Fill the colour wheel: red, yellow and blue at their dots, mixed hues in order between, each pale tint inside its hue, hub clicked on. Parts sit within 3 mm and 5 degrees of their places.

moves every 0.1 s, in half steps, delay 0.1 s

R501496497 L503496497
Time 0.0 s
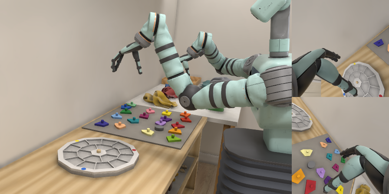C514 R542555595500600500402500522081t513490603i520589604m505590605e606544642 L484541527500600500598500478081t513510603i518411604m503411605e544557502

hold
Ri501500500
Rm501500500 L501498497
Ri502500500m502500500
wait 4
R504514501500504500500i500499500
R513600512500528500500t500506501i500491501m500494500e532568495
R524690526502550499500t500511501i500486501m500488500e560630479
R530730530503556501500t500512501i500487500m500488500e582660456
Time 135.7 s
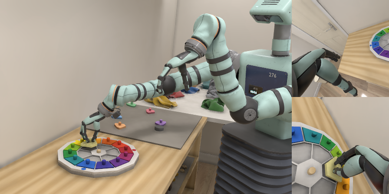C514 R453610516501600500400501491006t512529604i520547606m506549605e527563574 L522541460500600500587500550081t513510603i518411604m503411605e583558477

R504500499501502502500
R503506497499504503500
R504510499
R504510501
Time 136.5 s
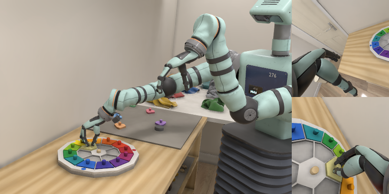C514 R453613516500600500400500493006t512529604i520547606m506549605e527564573 L522541460500600500587500550081t513510603i518411604m503411605e583558477

R504498501
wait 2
Rt501507498i499497499m499497499
Rt499500500i499500500m500499500
R502496499t500499500i500501500m500501500
R503494501t500499500i500502500m500502500
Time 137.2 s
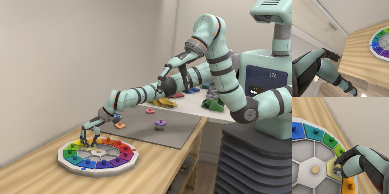C514 R453614516500600500400500493007t513529605i520547606m506550605e528564573 L522541460500600500587500550081t513510603i518411604m503411605e583558477

R504494501t501498500i500502500m500503500
R504492501t500498500i500503500m500503500
R504478501t500492500i500510500m500508500
R505464502500498500500t500494500m500506500
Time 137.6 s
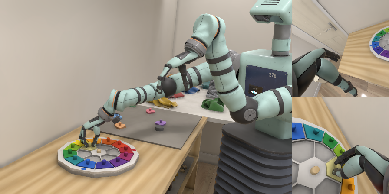C514 R453614516500600500400500493012t513527605i520550606m506553605e527564573 L522542460500600500587500550081t513510603i518411604m503411605e583558477

R507460514500494500500t500495500
R509462533502490499500
R516464556502480499500
R524470579499470498500
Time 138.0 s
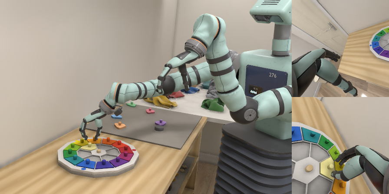C514 R454606519500600500401500489026t512520605i520559606m506559606e526563579 L522541460500600500587500550081t513510603i518411604m503411605e583558477

R535480600499462498500i500499500
R544488614499456498500
R550492618501452497500
R557494618501450497500
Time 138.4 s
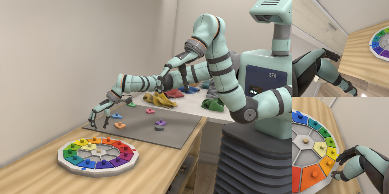C514 R461602539500600500407500462026t512520605i520558606m506559606e529564607 L522541461500600500587500550081t513510603i518411604m503411605e583558477

R563496611499450498500
R570498607499450498500
R575498605501450497500
R582498600501448497500
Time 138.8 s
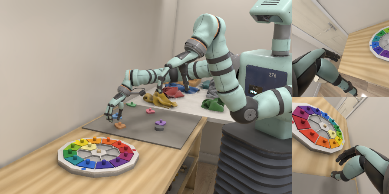C514 R474602564499600500428500431026t512520605i520558606m506559606e541557634 L522541460500600500587500550081t513510603i518411604m503411605e583558477

R588496594501448497500
R591496589501450497500
R598498584499450496500e573482551
R603500580499450496500e580498546
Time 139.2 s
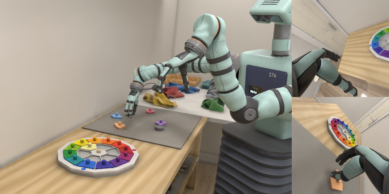C514 R492602585499600501459501409026t512520605i520558606m506559606e557546651 L522541461500600500587500550081t513510603i518411604m503411605e583558477

R607502575501452497500e579508538
R608508566501454497500e576512530
R595518553501460497500
R578526540501468497500
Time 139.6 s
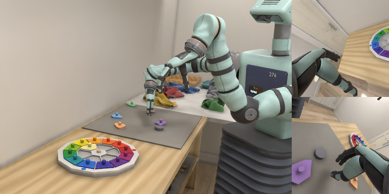C514 R514603601499600500494500400026t512520605i520558606m506559606e575547660 L522541461500600500587500550081t513510603i518411604m503411605e583558476

R554530527501478497500
R536530517501486497500
R518518509
hold
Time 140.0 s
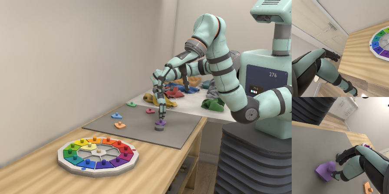C514 R526610608499600500512500401026t512520605i520558606m506559606e584550662 L522541460500600500587500550081t513510603i518411604m503411605e583558476

hold
R504496499
R504498499t500504500i500495500m500497500
R502510499t500506500i500493500m500494500
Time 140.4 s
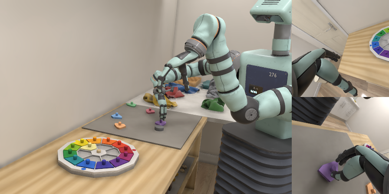C514 R527610608500600501513501401026t512520605i520558606m506559606e585550662 L522541460500600500587500550081t513510603i518411604m503411605e583558476

R502520499t500506500i500493500
R502520499t500505500i500493500m500494500
R504514499t500505500i500493500m500494500
R504506501t500505500i499492500m500494500
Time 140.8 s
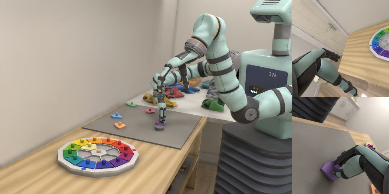C514 R527615608500600501513501401011t513527605i521549606m506552606e584553661 L522541460500600500587500550081t513510603i518411604m503411605e583558476

Rt500502500i499493499
R503500501t501506498i499496498m499497498
Rt501512496i499495497m499496497
Rt502516494i498494497m499494496
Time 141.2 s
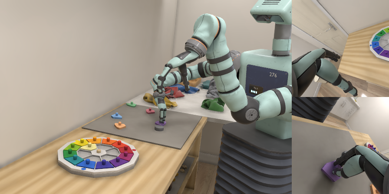C514 R527615608500600501513501401007t512527605i521545606m506549606e584554661 L522541460500600500587500550081t513510603i518411604m503411605e583558476

Rt502514495m500494497
Rt502514495i498493497m500493497
R502498499
R502494499
R502480499
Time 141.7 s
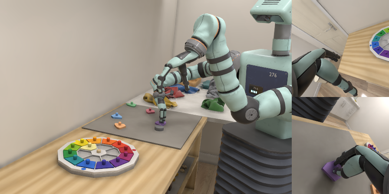C514 R527616608500600501513501401005t513529604i521545605m505549605e584554661 L522541460500600500587500550081t513510603i518411604m503411605e583558476

R501462497
R497454486
R489456470500502500500
R477460447500504500500
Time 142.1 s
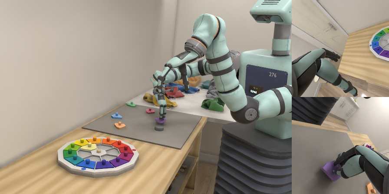C514 R527609607500600501512501401005t513529604i521545605m505549605e584550662 L522541461500600500587500550081t513510603i518411604m503411605e583558476

R465464425500506500500
R457476407500508500500
R449486393498508501500
R447490387499508503500
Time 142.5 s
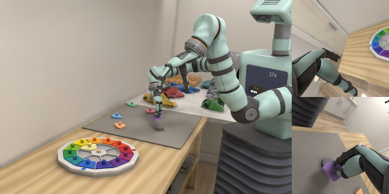C514 R519603592501600502508502400005t513530604i521545605m505549605e570546658 L522541460500600500587500550081t513510603i518411604m503411605e583558476

R447492387499510503500
R447494385496510501500
R446494383496510501500
R448494383499510503500
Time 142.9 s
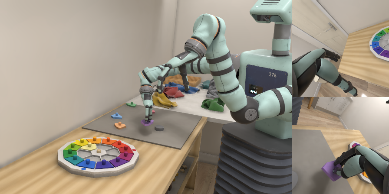C514 R509602570501600502503502400005t513530604i521545605m505549605e550550645 L522541460500600500587500550081t513510603i518411604m503411605e583558476

R447496381499510503500
R448496383499508503500
R448496383499508503500
R448496383499510503500
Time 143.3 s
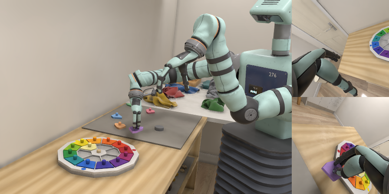C514 R495602542501600501495501400005t513530604i521545605m505549605e535560624 L522542460500600500587500550081t513510603i518411604m503411605e583558477

R448496383499510503500
R448498383499510504500
R449504386499508504500t500513495i498494498
R457512403499508503500
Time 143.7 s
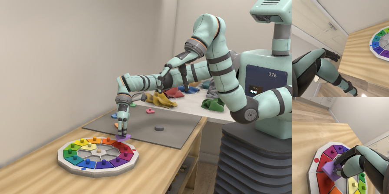C514 R484602520502600501489501401005t513530604i521545605m505549605e527562598 L522541460500600500587500550081t513510603i518411604m503411605e583558477

R468522422499506503500
R481526445499504504500
R491524467
R497514484
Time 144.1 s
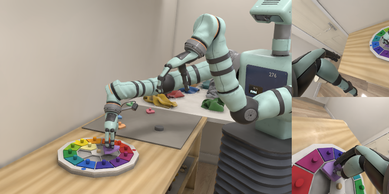C514 R475607500501600501484501401005t512530604i520545605m505549605e526561576 L522542460500600500587500550081t513510603i518411604m503411605e583558477

hold
hold
hold
R506502498497500503500
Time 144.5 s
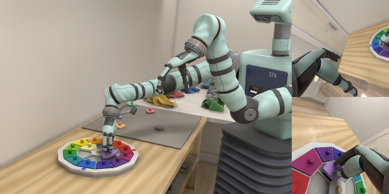C514 R474610498500600501484501401005t512530604i520545605m505549605e527561572 L522541460500600500587500550081t513510603i518411604m503411605e583558477

R506506498493500505500
R504508501494498502500
R504512501
R504512501500500500500
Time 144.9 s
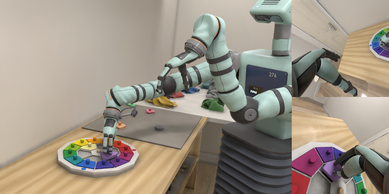C514 R474611497498600498484497401005t512530604i520545605m505549605e527563574 L522541460500600500587500550081t513510603i518411604m503411605e583558477

R504508501
R504504501
R504502499
R504500499
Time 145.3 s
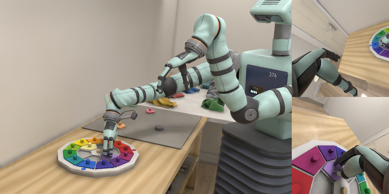C514 R474614497499600497484497401005t512529604i520545605m505549605e528564573 L522541460500600500587500550081t513510603i518411604m503411605e583558477

hold
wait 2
Rt501507498i499497499m500496498
R504496501t500501500i500501500m500499500
Rt500499500m500501500
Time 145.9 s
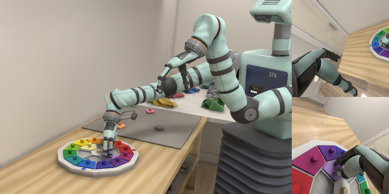C514 R474614497499600497484497401006t512529604i520545605m505550605e528564573 L522541460500600500587500550081t513510603i518411604m503411605e583558477

Rt500498500i500502500m500502500
R503494501t500498500i500502500m500502500
R503492501t500497500i500503500m500503500
R504478499t500492500i500512500m500508500
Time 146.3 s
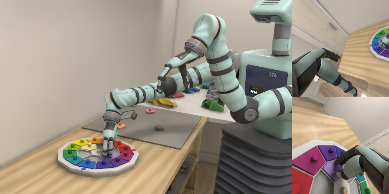C514 R474614497499600497484497401011t512527604i520548606m505552606e528564573 L522541460500600500587500550081t513510603i518411604m503411605e583558477

R504464501t501493500i500511500m500506500
R504460511500492500500t501496500
R505462526502484499500
R506466547502472499500
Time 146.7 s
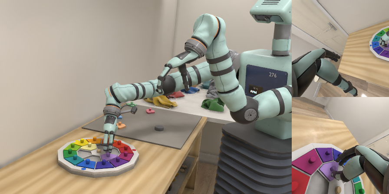C514 R474608498499600497487497401025t512520604i520558606m505558606e527562575 L522541460500600500587500550081t513510603i518411604m503411605e583558477

R504470571504460499500
R506478595504450499500
R506486612504446499500
R507494623504450499500
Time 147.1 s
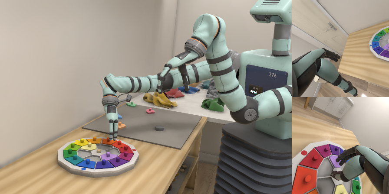C514 R475602516499600499520499402026t512520604i520559606m505558606e525560583 L522541460500600500587500550081t513510603i518411604m503411605e583558477

R508496624504456499500
R508496624501464497500
R506496625501472497500
R506498625502482499500
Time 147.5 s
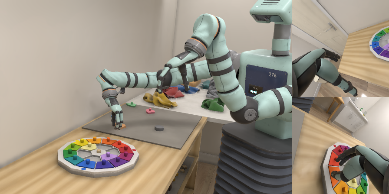C514 R475602543499600500548500412026t512520604i520559606m505558606e525559596 L522541460500600500587500550081t513510603i518411604m503411605e583558477

R508500624502488499500
R508502624501496497500
R507506621501506497500
R507516604502510499500
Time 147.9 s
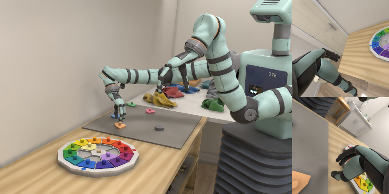C514 R476603570499600500554500416026t512520604i520559606m505558606e529558611 L522541460500600500587500550081t513510603i518411604m503411605e583558477

R508526582502512499500
R505530556502510499500
R504526535502506499500
R505514515
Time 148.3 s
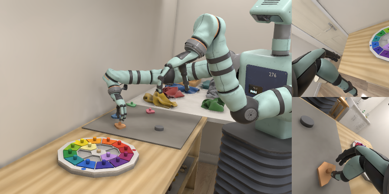C514 R476608586500600500547500412026t512520604i520559606m505558606e533559620 L522541461500600500587500550081t513510603i518411604m503411605e583558477

R505502502501502502500
hold
hold
R502508499t500503501i500496500m500496500
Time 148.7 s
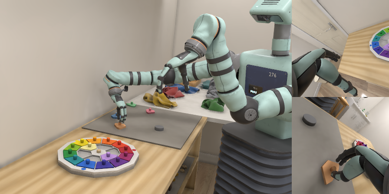C514 R476611588499600501546501411026t512520604i520559606m505558606e534560621 L522541460500600500587500550081t513510603i518411604m503411605e583558477

R502520499t500505501i500494500m500494500
R504520499t500505500i500494500m500494500
R504514499t500507500i500494500m500494500
R504506499500500500500t500506500i500494500m500494500
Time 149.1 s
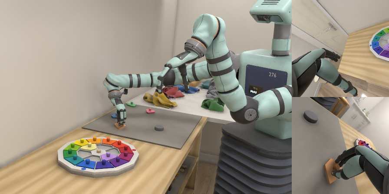C514 R476615588500600501546501411016t513525605i520553606m505553606e534562620 L522542460500600500587500550081t513510603i518411604m503411605e583558477

Rt500506500i500494500m500494500
Rt500501499i499493499m500498499
Rt500501499i499493499
Rt501508498i499498499m500496498
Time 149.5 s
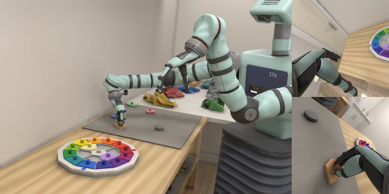C514 R476615587500600500546501411008t512527605i520547606m505549606e534562619 L522541460500600500587500550081t513510603i518411604m503411605e583558477

Rt501514496i499497498m500494498
Rt502519494i498495497m499492497
Ri498493497
R504494499
R504478499t502516495
R505462496
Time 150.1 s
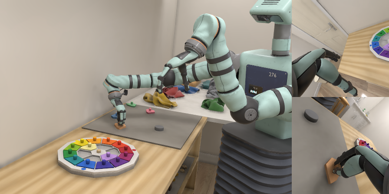C514 R476615588500600501546501411006t512529605i520547605m505548606e534562619 L522541460500600500587500550081t513510603i518411604m503411605e583558477

R512454487500504500500
R522454473500510500500
R537458449500520500500
R545464425500530500500
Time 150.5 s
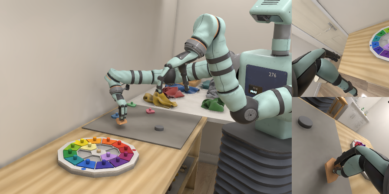C514 R478607585499600501543501410005t513530605i520547605m505548606e535559624 L522541460500600500587500550081t513510603i518411604m503411605e583558477

R547476405497546499500
R543488394497560499500t500515494m500491496
R527494397498566501500
R513496406498568501500
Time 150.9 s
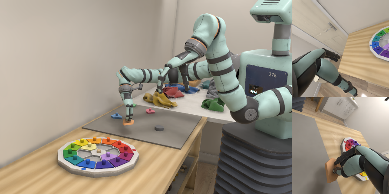C514 R486602568500600502517502402005t513530605i520547605m505548606e540560631 L522541460500600500587500550081t513510603i518411604m503411605e583558477

R500494417496568501500
R491494427496568501500
R484496431496568501500
R479496435497568503500
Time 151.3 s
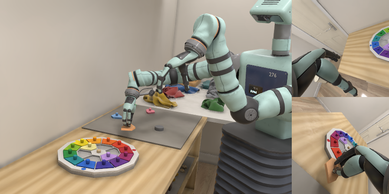C514 R488602548501600502461502408006t513530605i520547605m505548606e538561627 L522541460500600500587500550081t513510603i518411604m503411605e583558477

R473496442499568503500
R468494446499570503500
R464496447499570503500
R461496450501568502500
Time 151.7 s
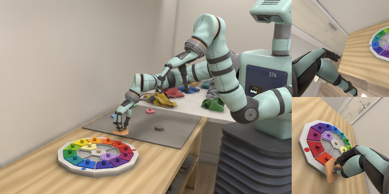C514 R483602536502600501425502434006t513530605i520547605m505548606e533564615 L522541460500600500587500550081t513510603i518411604m503411605e583558477

R458498453501568502500
R459502455501568502500
R464512464501558504500
R471522472501546504500
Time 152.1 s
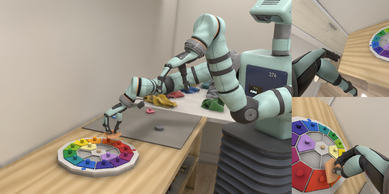C514 R472603524502600499401502486005t513530605i520547605m505548606e528567595 L522541460500600500587500550081t513510603i518411604m503411605e583558477

R481526481501532502500t499515495
R488524489501520502500
R496514495501510502500
hold
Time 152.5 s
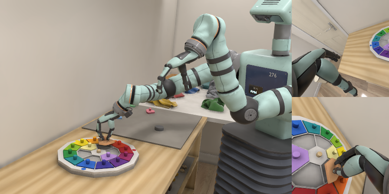C514 R467609520502600500401502511006t512529605i520547605m505548606e529568582 L522541460500600500587500550081t513510603i518411604m503411605e583558477

hold
R502496499501500502500
hold
hold
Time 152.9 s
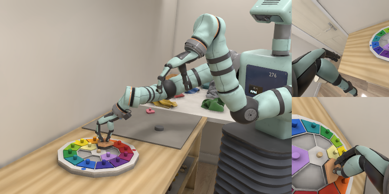C514 R467610520501600500401501513006t512529605i520547605m505548606e529569582 L522541460500600500587500550081t513510603i518411604m503411605e583558477

R504500499500492500500
R502506499500486500500
R502508499500490500500
R503510501500496500500
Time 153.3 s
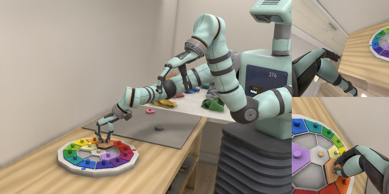C514 R466611520501600500400501508006t512529605i520547605m505548606e529569583 L522541460500600500587500550081t513510603i518411604m503411605e583558477

R503510501
R504508499
R504504499
hold
